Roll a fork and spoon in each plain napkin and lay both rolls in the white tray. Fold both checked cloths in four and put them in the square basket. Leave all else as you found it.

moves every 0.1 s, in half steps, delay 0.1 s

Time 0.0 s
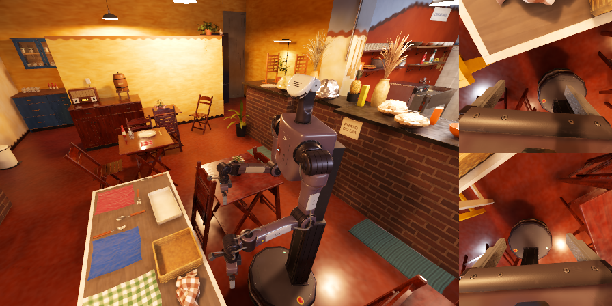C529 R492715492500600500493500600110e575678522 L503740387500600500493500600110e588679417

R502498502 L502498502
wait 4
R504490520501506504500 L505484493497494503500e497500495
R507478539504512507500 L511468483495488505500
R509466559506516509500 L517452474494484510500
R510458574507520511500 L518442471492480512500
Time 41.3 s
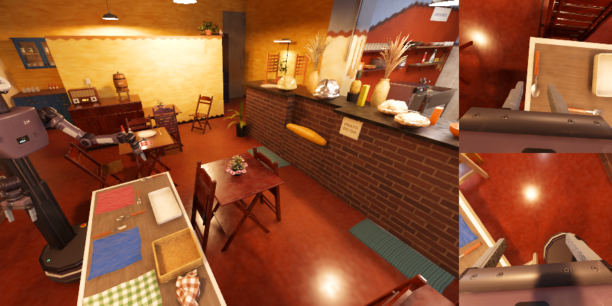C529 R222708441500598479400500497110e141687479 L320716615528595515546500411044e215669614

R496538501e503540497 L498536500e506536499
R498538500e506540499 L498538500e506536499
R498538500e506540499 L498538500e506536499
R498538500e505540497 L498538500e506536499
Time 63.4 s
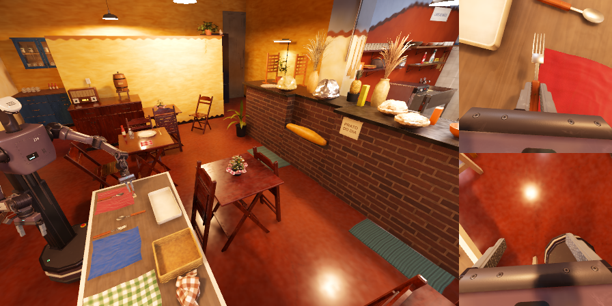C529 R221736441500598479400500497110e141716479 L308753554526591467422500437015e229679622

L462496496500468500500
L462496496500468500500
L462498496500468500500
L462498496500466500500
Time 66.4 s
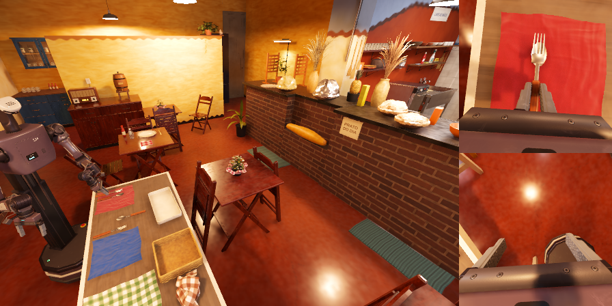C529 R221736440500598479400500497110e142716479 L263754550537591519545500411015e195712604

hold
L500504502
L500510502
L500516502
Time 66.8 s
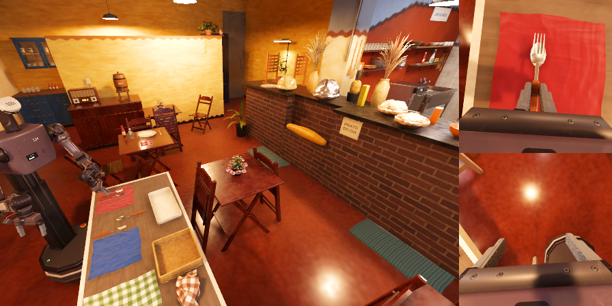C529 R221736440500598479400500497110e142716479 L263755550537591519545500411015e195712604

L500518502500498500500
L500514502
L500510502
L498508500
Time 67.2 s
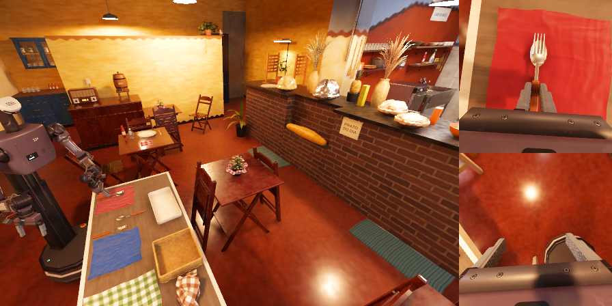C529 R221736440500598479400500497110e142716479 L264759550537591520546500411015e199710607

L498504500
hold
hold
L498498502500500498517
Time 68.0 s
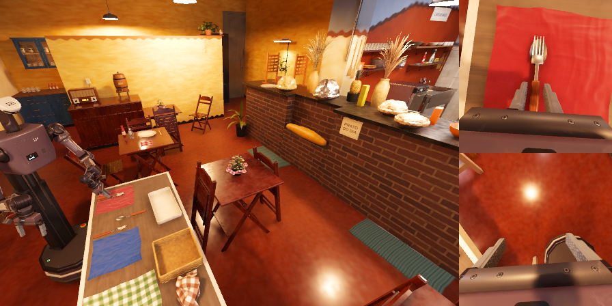C529 R221736440500598479400500497110e142716479 L264760550538590519546500411032e200709608

hold
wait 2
R500500518500492500496 L496496501
R502502538502484500490 L496490501498500502500
R504504556502476502500 L496486501
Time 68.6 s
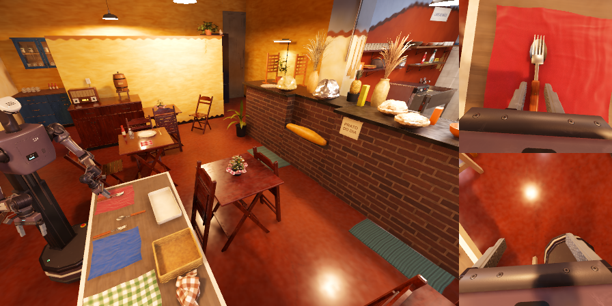C529 R222736442501598479400500495110e141716480 L264760550538590519546500411032e200709608

R507506568502470502483 L496482499498500502500
R506508572504468501500 L494482499
R506508572504468501493 L494482501498500502500
R508506574504466501500 L494482499
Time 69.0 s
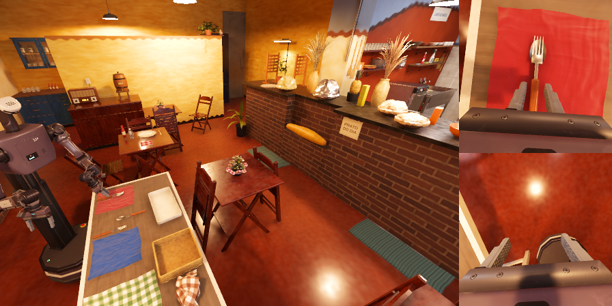C529 R223738453503598481403499477093e138717483 L263757549536591518546500411032e196711605

R508506574504466501493 L496480499498500502500
R506508574504468501500 L496482501
R506508572504468499495 L496482501498500502500
R508508570502468498500 L502486508
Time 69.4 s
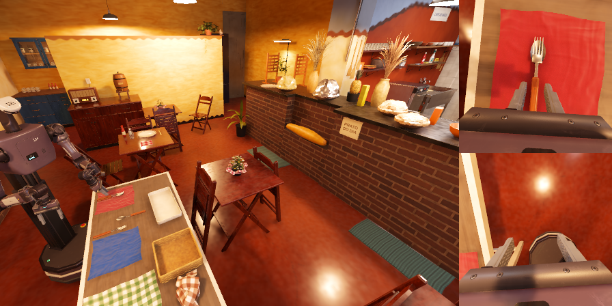C529 R225740471507599486413499450079e137717487 L262753549534592517546500411032e192713600

R509508570501468496496 L507494515500500502500
R509508568501468496500 L514500524500500502500e505498511
R511508567499468494496 L519502529498500502500e505498521
R511510565498468492500 L520502532498500502500
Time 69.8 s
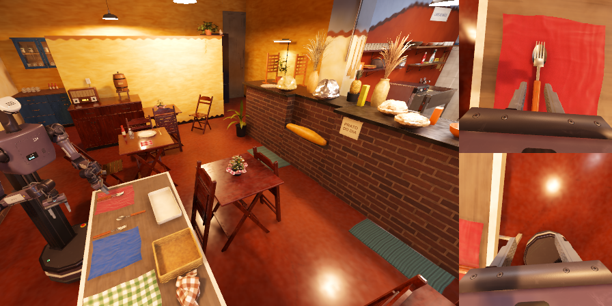C529 R228742487512599489428502430070e135716487 L264751552533593517546500411032e191713600

R511510565500468492496 L519502531498500502500
R509508566500468492500 L519502529498500502500
R511508565498468492495 L521502528
R511510565498468492500 L521502528498500502500
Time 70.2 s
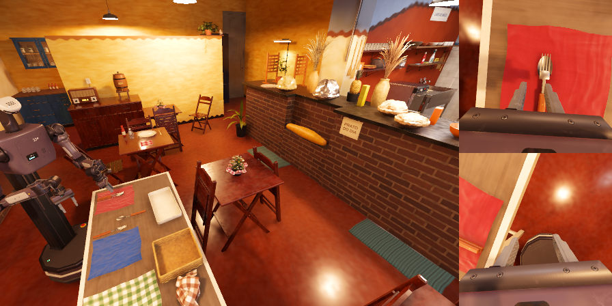C529 R231744501520598492448504415062e135716484 L269752558530594516546500411032e191713602

R511508565500468492496 L519502529
R509508566501468494500 L519502529498500502500
R509508566499468494496 L519502531498500502500
R509510566498468492500 L519502529
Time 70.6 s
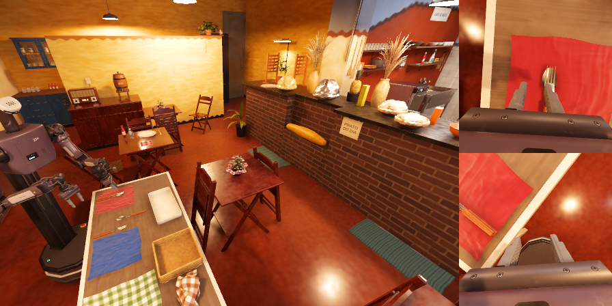C529 R233746516527596497470505405053e139716481 L274753565529595515546500411032e193712604

R511510565500468492496 L519502529498500502500
R509508568500468492500 L519502529
R509508568498468492496 L518502527498500502500
R509508566498468492500 L519502529498500502500
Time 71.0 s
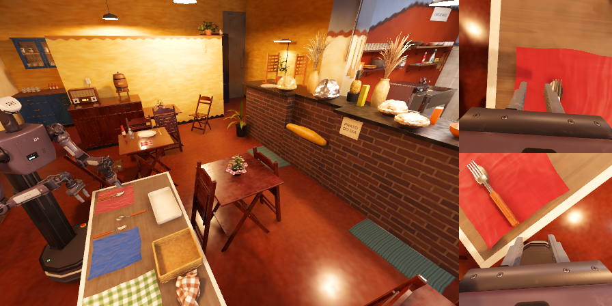C529 R236749530533594503495505400045e146716479 L279754571527595514545500411032e195711606

R509508566501468494495 L519502529
R509508566501468494500 L519502529498500502500
R507508566498468492496 L519502529
R507508566498468492500 L519502529498500502500
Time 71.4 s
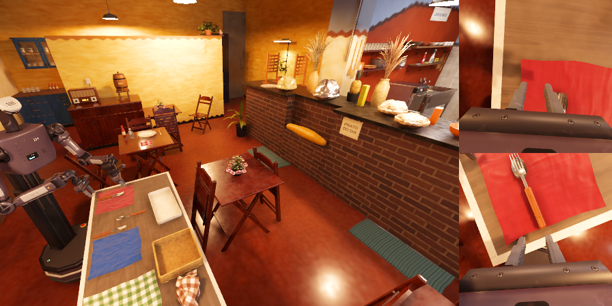C529 R239751545536593510520503402036e154716480 L283755577525596513545500411032e198710608

R508510564500468492500 L519504529e524486517
R510522555501474494500e547492508 L515514521e524484525
R512536542499482496500e546490502 L514522517500500500500e521484530
R512538524500490498500e531492499 L508526510e514486528
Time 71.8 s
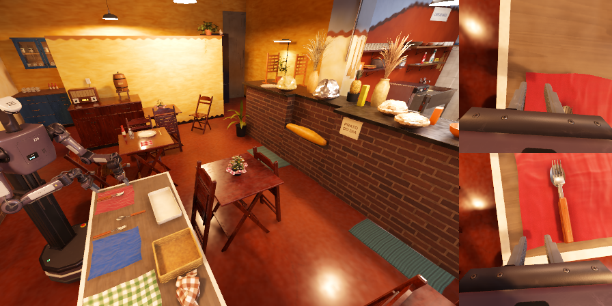C529 R241754559538591517541500409032e164715481 L288757583524596512545500411032e202708612

R508534508502496500497 L505522505
R502518502502500500497 L500512500500500500500
L498502498
R497500497500500500497
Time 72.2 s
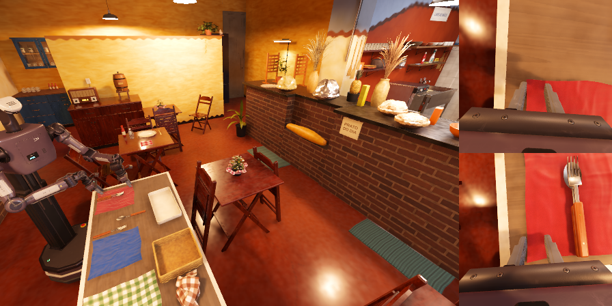C529 R243761563538591519546500411032e169714480 L290762585523597512546500411032e204706617

R500500498500500500497
hold
hold
R498498498
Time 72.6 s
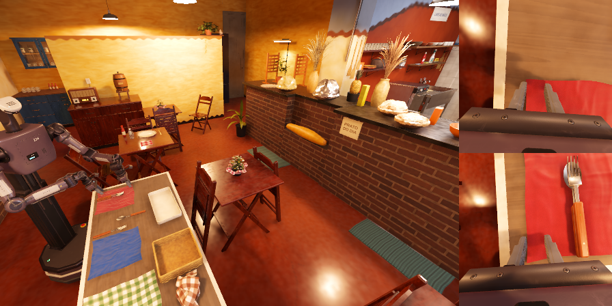C529 R243762562538591519546500411030e169714480 L290762585523597512546500411032e204706617

hold
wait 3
L497498497
R498498498
hold
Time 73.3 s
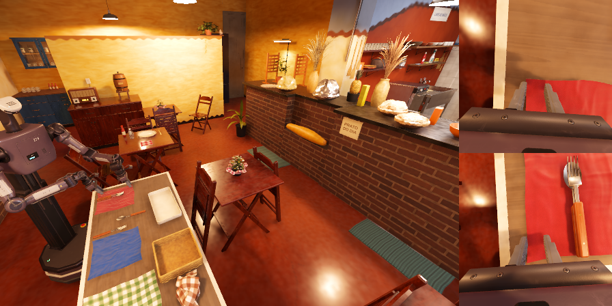C529 R243761562538591519546500411029e169714480 L290762585523597512546500411032e204706617

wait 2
R498502498 L498500498
R498504498 L498502498
R498506498 L497504497
R498508498 L497506497
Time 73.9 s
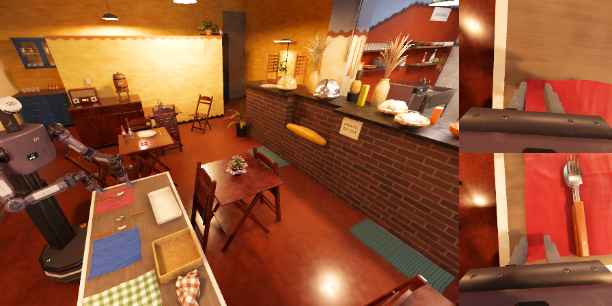C529 R243762562538591519545500411029e169714480 L290763584523597512546500411032e204706617

R498508498 L497508497
R500508498 L499508496
R500506498 L499506496
R497508497 L498506498500500500497
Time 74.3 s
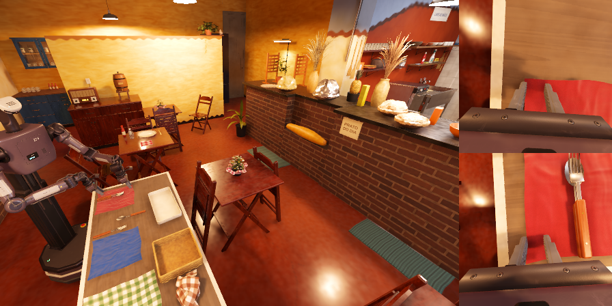C529 R243764562538591519546500411029e169714480 L290764584523597512546500411032e204705617

L498506498
hold
hold
hold
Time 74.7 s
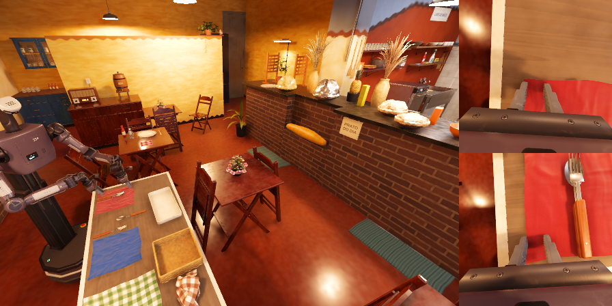C529 R243764562538590520546500411029e170713479 L290764584523596512546500411029e205705618

hold
R497506497498500500495 L498504498500500500495
R497504497 L498502498
R499504494498500500494 L497502497500500500495
R501504494 L499502494
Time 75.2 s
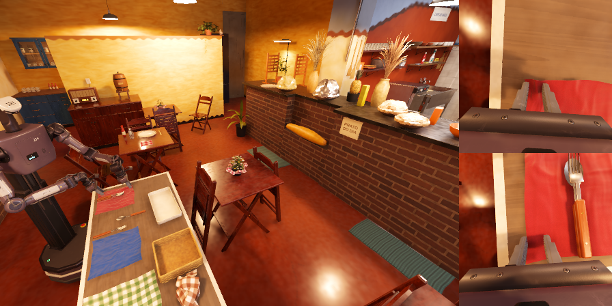C529 R243764562538590519546500411027e170714479 L290764584523596512546500411019e204705617

R500504492500500502494 L499502494500500500495
R500504492 L501502494
R500504492498500500494 L500502492500500500495
R500504492 L500502492
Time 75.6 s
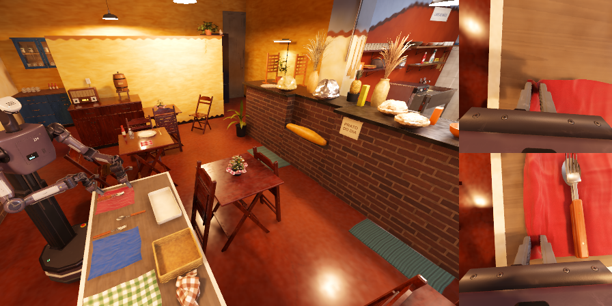C529 R244764561538591520546500411012e169714479 L290764583523596512546500411009e205705617

R502504489500500500497 L502502491500500500497
R502504489 L502502491
R500504492498500500497 L501502494500500500497
hold
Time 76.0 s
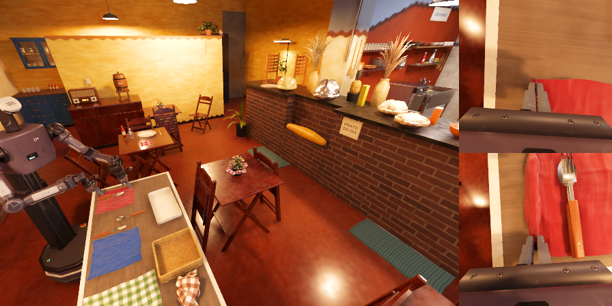C529 R245764560538590520546500411002e169714479 L291764581523596512546500411002e206705616

hold
L498502498500500500504
R497504497500500500497
hold
hold
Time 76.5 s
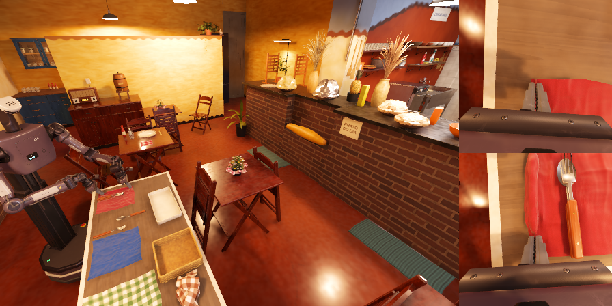C529 R245764560538590519546500411002e169714479 L291764581523596512546500411002e206705616

R498504498498500500504
hold
hold
Re509496496
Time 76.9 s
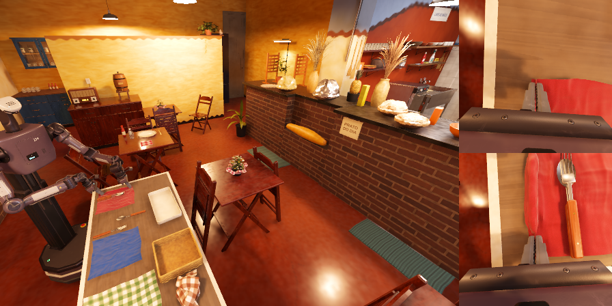C529 R245764560538590519545500411002e169714479 L291764581523596512546500411002e206705616

Re528488488
Re539482483
Re546480484
R498504498500500502500e548476485
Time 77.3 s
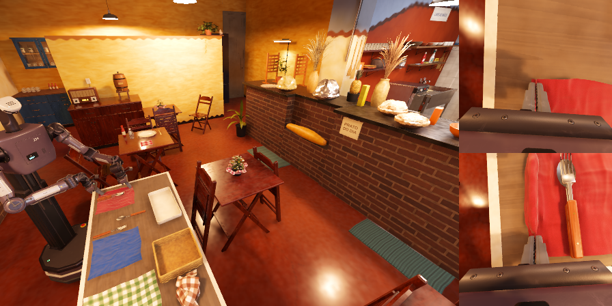C529 R245764560539590519545499411002e174711476 L291764581523596512546500411002e206705616

Re550472485
R497502497e542474488 L498500498
R497496497e522488497 L498494498
R497488497e505498503 L500486498
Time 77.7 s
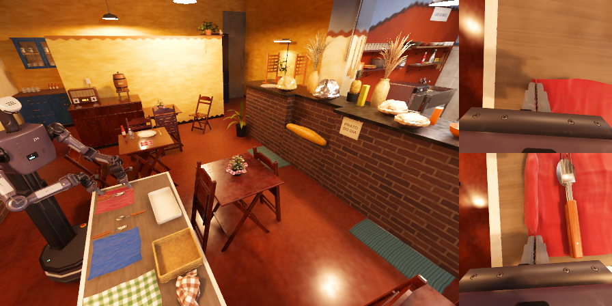C529 R245764559538590519545500411002e184706472 L291764581523597512546500411002e206705616

R499476494 L501476494
R500470492 L500472492
R503472487 L502472489
R505474487 L504474489
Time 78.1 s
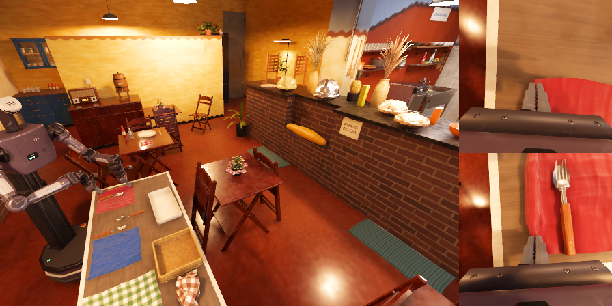C529 R245759558538591519545500411002e183706473 L292760580523597512546500411002e206705613

R507478484505500503500 L505476487502500502500
R508482482507500505500 L505480485507500505500
R508484480510500506500 L506484482509500504500
R507486478512500506500 L506486482509500504500
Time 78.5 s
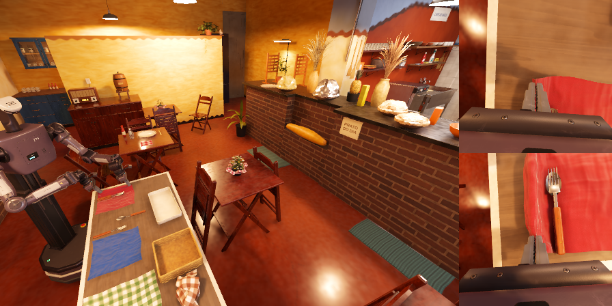C529 R247754555536591523546504411002e181707473 L293755577521597515546504411002e208704608

R507486478512500506500 L507488484510500506500
R509490477514500507500 L506490482512500506500
R509496477514500507500e501492479 L506494480513500505500
R509498477514500507500e506488472 L508496480513500505500
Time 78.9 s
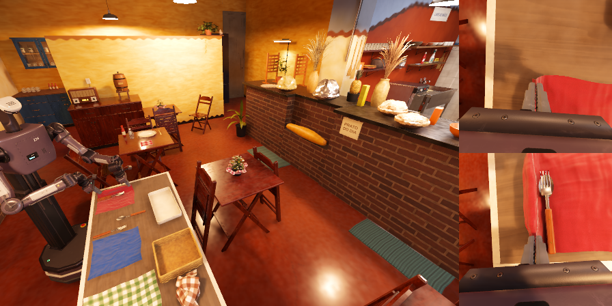C529 R249752550531590532545516412002e179707470 L295753573517596523545513412002e213701603

R509498477516500507500e503490477 L508496480512500506500
R509502477516500509500 L508500480512500506500
R510506479516500509500 L506502482512502508500
R508508480516500509500 L506504482514502507500
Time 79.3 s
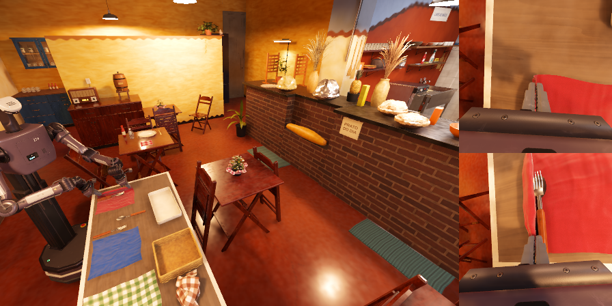C529 R252752545526587542544528415002e179706465 L297754568512594532544524414002e219695597

R508510482516500509500 L506508482514500507500
R506512482516500509500 L505510485514500507500
R505514485516500509500 L503512487514500507500
R504514489516500507500 L502510491512500506500e523444448
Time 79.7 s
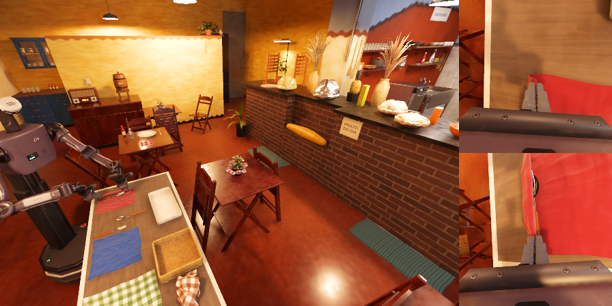C529 R254755541520582553541542419002e178705463 L299756564507590542542536417002e225686590

R503510493512500506500 L501506496509500502500
R501504496507500505500 L500502498506500501500
hold
hold
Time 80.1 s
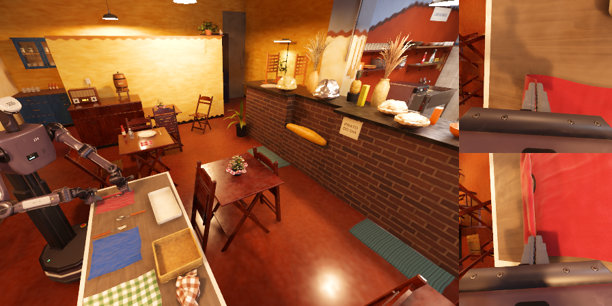C529 R255757539517579559539550423002e177705462 L300758563505588548542542419002e228678581

hold
L495498503
R498500500
R498504500 L496502501498500500500
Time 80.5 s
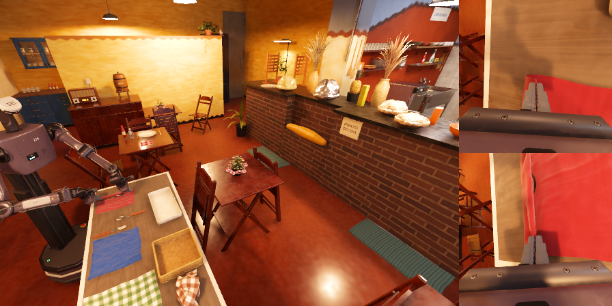C529 R255757539517579559539550423002e177705462 L300758563505588548542542419002e228677581

R498510500 L498508498496500499500
R498512500 L498512498495500495500
R498512498 L496512499495500495500
R498508500 L496508501
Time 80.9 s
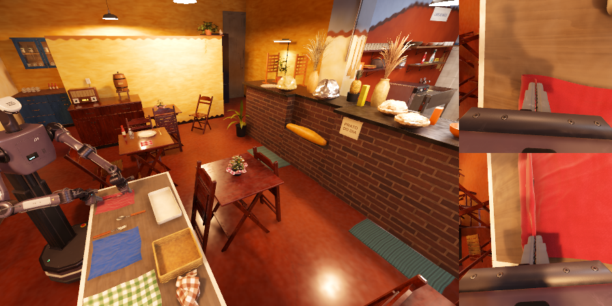C529 R255759539517579559539550423002e177705463 L301760562506589545542539418002e228678581

hold
hold
L494496501
L495496503498500500500
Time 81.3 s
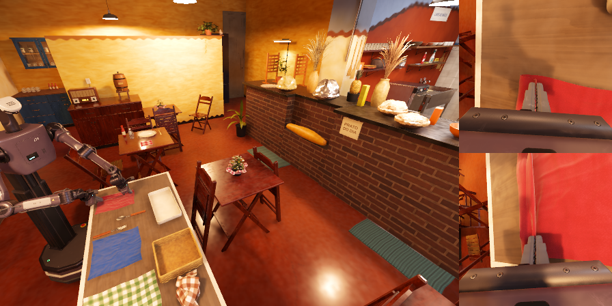C529 R255760539517579559539550423002e177705463 L301761562507589545542538418002e228678581

hold
hold
hold
R496498501500500500512
hold
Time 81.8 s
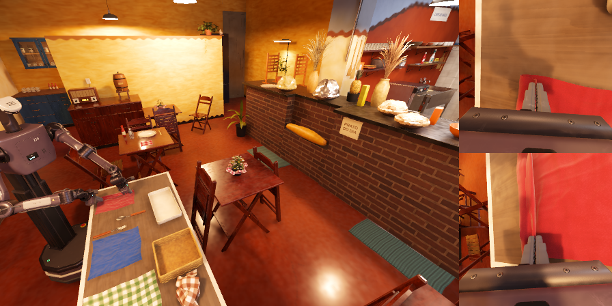C529 R255760539517579559539550423002e177705463 L301761562506590544542537417002e228678581

R498500500
hold
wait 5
R498496502
hold
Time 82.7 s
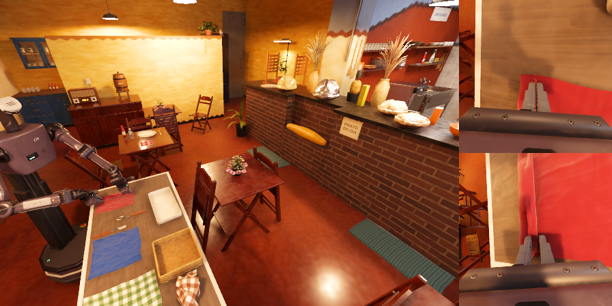C529 R255760539517579559539550423014e177706463 L301761562506590544542537417002e228678581

hold
hold
R501498496
R504496491
R507492484
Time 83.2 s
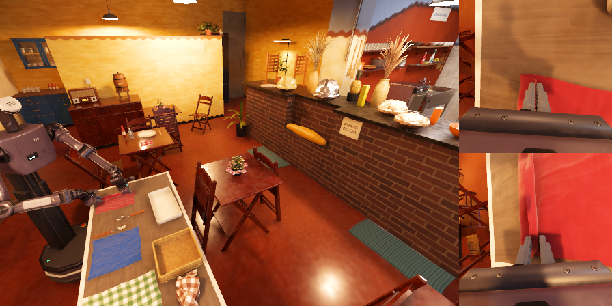C529 R255760539517579559539550423014e177705463 L301761562506590544542537417002e228678581

R506490482
R504490483
R504488483
R502484483
